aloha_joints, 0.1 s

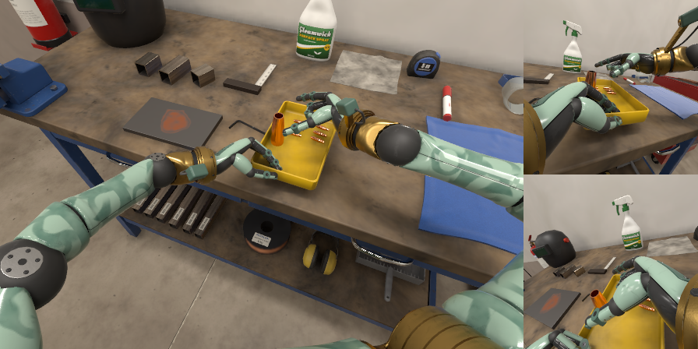R joints 137 84 44 122 43 33 -49, 479 -248 1014, 59 68 -44, 76 -65 -1, 60, tips 13 -10 103, 13 89 103, 5 37 63. L joints 95 -2 60 54 24 -38 -40, 414 -179 954, -55 -69 -47, -71 68 -18, 0, tips 13 -30 104, 17 -43 105, 3 -42 104. Torso joints 628. Camera 126 -33 1361, 56 -23 -79, -39 -92 0
[1.666, -0.041, 1.051, 0.942, 0.420, -0.666, -0.700, 0.00, 0.013, -0.030, 0.104, 0.017, -0.043, 0.105, 0.003, -0.042, 0.104, 2.397, 1.460, 0.777, 2.129, 0.749, 0.573, -0.858, 0.75, 0.013, -0.010, 0.103, 0.013, 0.089, 0.103, 0.005, 0.037, 0.063, 0.628]

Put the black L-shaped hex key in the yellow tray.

[1.665, -0.040, 1.051, 0.942, 0.420, -0.667, -0.701, 0.00, 0.013, -0.036, 0.102, 0.017, -0.039, 0.103, 0.003, -0.041, 0.104, 2.417, 1.414, 0.782, 2.116, 0.801, 0.621, -0.865, 0.59, 0.013, 0.000, 0.102, 0.012, 0.077, 0.100, 0.005, 0.036, 0.063, 0.628]
